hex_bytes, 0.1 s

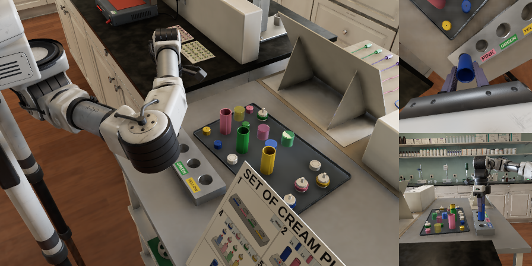R -95 667 828, -1 100 -1, 7 0 -100, 35. Base. Camera 1654, -2 67 74, 100 3 0

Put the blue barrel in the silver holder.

7F57FB81D800800800C56800800800
